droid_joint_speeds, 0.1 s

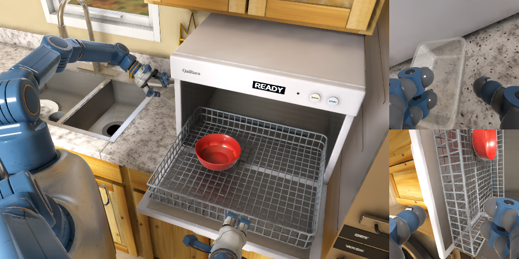R joints 77 42 45 122 29 24 -111, 419 -259 148, 48 67 -57, 56 27 79, 60, tips 0 -42 116, 15 40 117, -15 41 117. L joints 72 74 52 49 -9 57 -33, 526 530 63, 61 -51 -60, -77 -55 -32, 39, tips 0 32 116, 15 -30 117, -15 -30 117. Torso joints 397. Camera 179 -609 822, 31 70 -64, 91 -41 0

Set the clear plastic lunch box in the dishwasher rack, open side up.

[-0.01, 0.00, -0.01, -0.01, 0.00, 0.00, 0.00, 0.48, 0.000, 0.000, 0.000, 0.000, 0.000, 0.000, 0.000, 0.000, 0.000, -0.04, 0.04, -0.01, -0.09, 0.00, 0.03, -0.04, 0.65, 0.000, 0.000, 0.000, 0.000, 0.000, 0.000, 0.000, 0.000, 0.000, 0.000]
